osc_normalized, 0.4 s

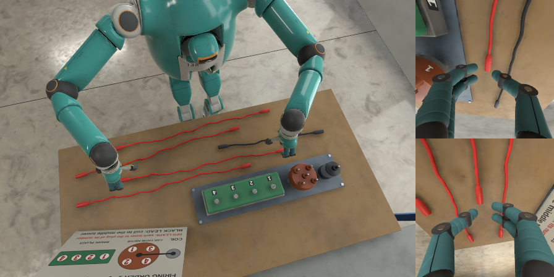R 481 -458 71, 6 -20 -98, 98 -15 9, 24, tips 0 -21 145, 12 20 147, -12 20 147. L 572 196 72, 11 16 -98, -99 13 -9, 25, tips 0 21 145, 12 -20 147, -12 -20 147. Base. Camera 738 -191 951, -32 12 -94, 33 94 1

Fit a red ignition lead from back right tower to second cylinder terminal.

[-0.021, 0.069, -0.191, 0.000, 0.000, 0.015, 0.61, 0.000, 0.000, 0.000, 0.000, 0.000, 0.000, 0.000, 0.000, 0.000, -0.010, 0.025, -0.195, 0.000, 0.000, 0.000, 0.61, 0.000, 0.000, 0.000, 0.000, 0.000, 0.000, 0.000, 0.000, 0.000, 0.000, 0.000, 0.000]
